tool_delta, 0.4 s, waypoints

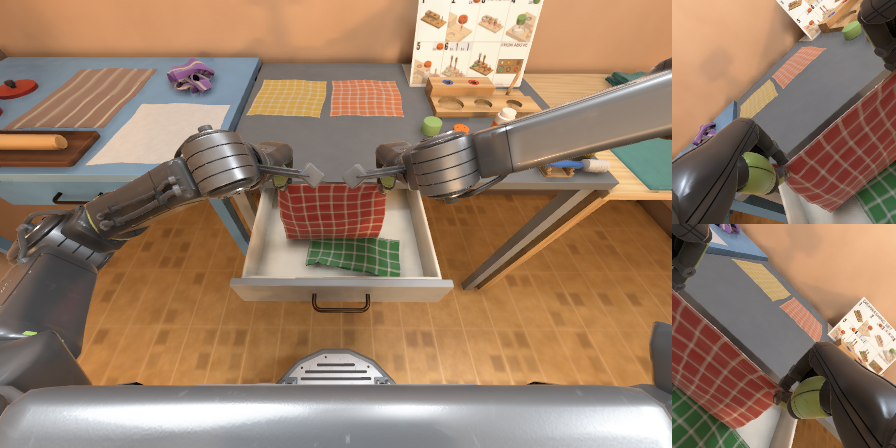R 96 368 357, 0 98 18, -15 -18 97, 0, tips 14 41 125, 17 50 125, 6 45 63, -10 43 56, -22 42 51. L -101 367 357, 1 98 18, -15 18 -97, 0, tips 9 -45 123, 17 -50 125, 6 -45 63, -10 -43 56, -22 -42 51. Base. Head 0 54. Camera 1305, 0 81 58, 100 0 0

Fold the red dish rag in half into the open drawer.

R503480514506501500500t505533484i506468482m500500500r500500501l500500500 L502520514494500500501t510472486i506530483m500500500r500500500l500500500 B500500500 E501500
